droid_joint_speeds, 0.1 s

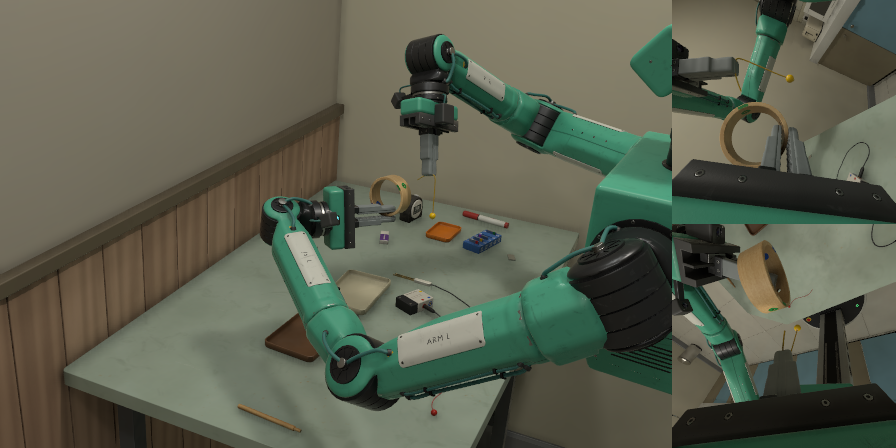R joints 85 35 -59 104 -64 101 93, 494 -91 400, -27 39 -88, -32 -90 -30, 0. L joints 54 6 -40 68 -51 96 -150, 562 -78 299, -67 -74 1, -16 14 -98, 8. Torso joints 688. Camera -55 1201 891, 45 -80 -40, -86 -51 5

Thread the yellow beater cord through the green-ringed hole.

[0.00, 0.00, 0.00, 0.00, 0.00, 0.00, 0.00, 1.00, 0.00, 0.00, 0.00, 0.00, 0.00, 0.00, 0.00, 1.00, 0.000]
